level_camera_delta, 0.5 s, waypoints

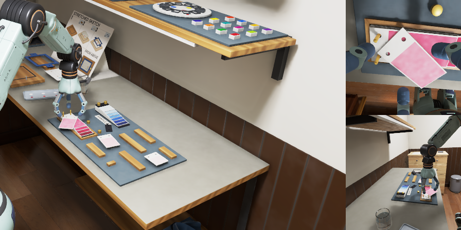R -344 767 1502, -1 100 0, 29 0 -96, 77, tips 0 -47 146, 40 23 146, -40 23 147. Base. Camera 833, 5 44 90, 99 -10 0

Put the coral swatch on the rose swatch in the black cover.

R499500500500531500500t500501500i500500500m500500500 B500500500
